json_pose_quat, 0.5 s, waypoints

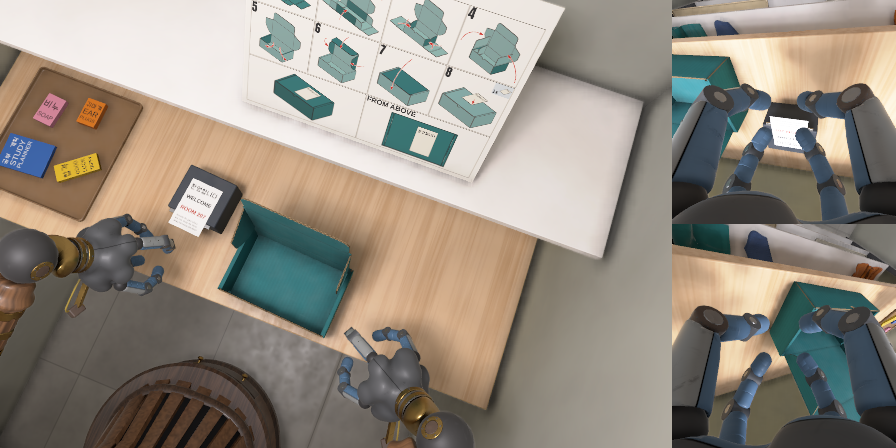R 529 -398 140, 27 49 -83, 40 72 56, 55, tips 0 -37 179, 38 0 178, 0 38 178, -37 0 179. L 554 74 144, 26 -22 -94, -59 73 -33, 50, tips 0 35 179, 34 0 179, 0 -35 179, -35 0 179. Base. Camera 535 -341 1134, 21 8 -97, 35 -93 0
{"right": {"position": [0.529, -0.398, 0.140], "rotation": [0.073, 0.239, 0.926, 0.284], "gripper": 0.055, "thumb": [0.000, -0.037, 0.179], "index": [0.038, 0.000, 0.178], "middle": [0.000, 0.038, 0.178], "ring": [-0.037, 0.000, 0.179]}, "left": {"position": [0.554, 0.074, 0.144], "rotation": [0.086, -0.334, 0.927, -0.149], "gripper": 0.050, "thumb": [0.000, 0.035, 0.179], "index": [0.034, 0.000, 0.179], "middle": [0.000, -0.035, 0.179], "ring": [-0.035, 0.000, 0.179]}, "base": [0.000, 0.000, 0.000]}

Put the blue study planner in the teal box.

{"right": {"position": [0.530, -0.394, 0.141], "rotation": [0.073, 0.238, 0.926, 0.283], "gripper": 0.056, "ring": [-0.038, 0.000, 0.179]}, "left": {"position": [0.555, 0.078, 0.142], "rotation": [0.084, -0.335, 0.926, -0.151], "thumb": [0.000, 0.034, 0.179], "index": [0.034, 0.001, 0.179]}, "base": [0.001, 0.002, 0.001]}
